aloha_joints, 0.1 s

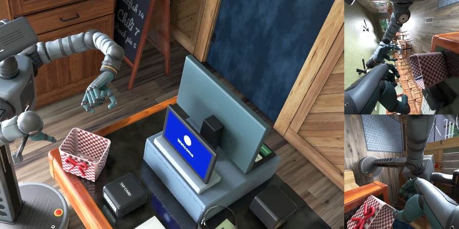R joints -3 116 38 90 -20 115 40, 287 -268 203, 44 43 -79, -89 32 -32, 50, tips 15 14 125, 21 80 125, 4 80 125, -12 80 121, -28 82 109. L joints 109 22 -76 77 -36 58 74, 439 -117 216, 47 -70 -54, 80 59 -7, 32, tips 16 -14 108, 16 -79 110, 7 -43 74, -10 -40 66, -21 -39 59. Torso joints 791. Camera 664 -1083 1282, 1 69 -72, 98 13 14
[1.906, 0.387, -1.332, 1.350, -0.626, 1.019, 1.300, 0.33, 0.016, -0.014, 0.108, 0.016, -0.079, 0.110, 0.007, -0.043, 0.074, -0.010, -0.040, 0.066, -0.021, -0.039, 0.059, -0.051, 2.033, 0.655, 1.566, -0.353, 2.010, 0.706, 0.52, 0.015, 0.014, 0.125, 0.021, 0.080, 0.125, 0.004, 0.080, 0.125, -0.012, 0.080, 0.121, -0.028, 0.082, 0.109, 0.791]

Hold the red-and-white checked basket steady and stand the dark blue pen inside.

done
